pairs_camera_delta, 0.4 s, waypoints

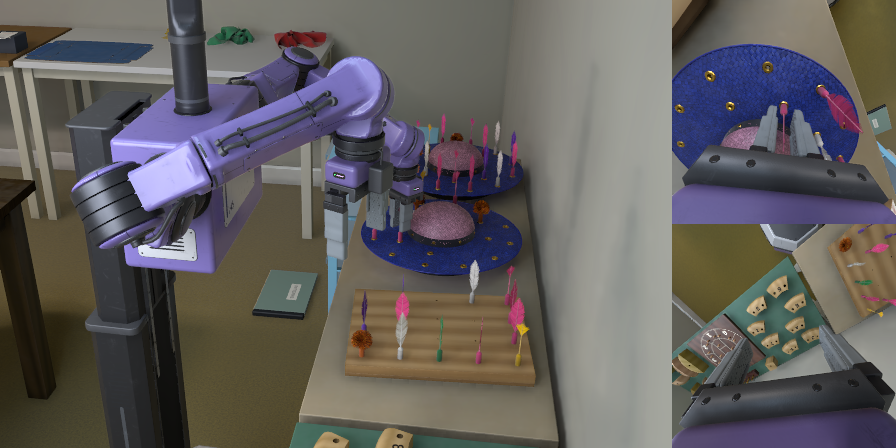R 30 14 1132, 0 89 45, 54 -38 75, 94. L 153 -1 1908, 0 89 45, -61 -36 71, 22. Base. Camera 965, 0 -89 -45

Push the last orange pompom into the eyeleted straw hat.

R: position x=+0 y=+0 z=+0 | L: position x=-2 y=-70 z=-41 rotation rx=-0.1 ry=+0.0 rz=+0.1 | base forward=+0 left=+0 turn_left=+0.0
